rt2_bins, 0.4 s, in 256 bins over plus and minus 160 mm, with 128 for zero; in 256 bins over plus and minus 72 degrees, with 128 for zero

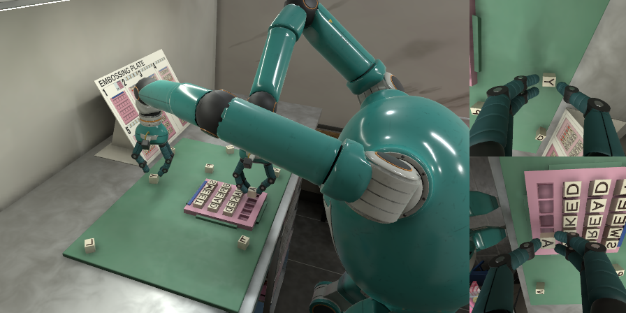R 345 30 70, 0 1 -100, 100 2 0, 19, tips 0 -18 145, 12 18 146, -12 18 147. L 640 41 60, 0 1 -100, 97 26 0, 27, tips 0 23 145, 12 -21 146, -12 -21 147. Base. Camera 160 813 635, 25 -82 -51, -94 -33 6

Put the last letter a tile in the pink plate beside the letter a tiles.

0 127 128 128 128 128 128 246 128 128 128 128 128 128 128 128 128 128 127 128 128 128 128 200 128 128 128 128 128 128 128 128 128 128 128 128
